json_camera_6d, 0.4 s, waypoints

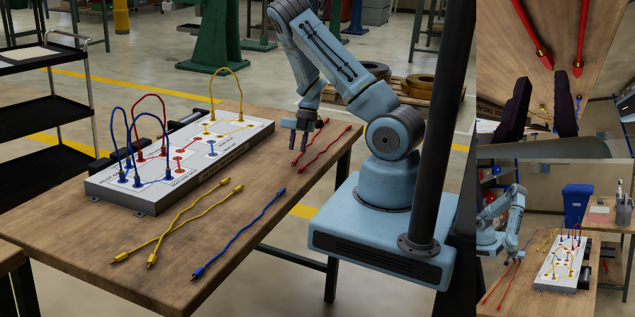R 199 -34 1597, -16 98 8, 90 18 -40, 26. Base. Camera 685, 1 -91 -42
{"arm": {"position": [0.199, -0.034, 1.597], "rotation": [0.403, -0.006, 0.915, 0.900, 0.183, -0.396], "gripper": 0.026}, "base": [0.000, 0.000, 0.000]}

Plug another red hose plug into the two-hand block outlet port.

{"arm": {"position": [0.195, 0.005, 1.604], "rotation": [0.336, 0.170, 0.926, 0.915, 0.173, -0.364], "gripper": 0.026}, "base": [0.000, 0.000, 0.000]}
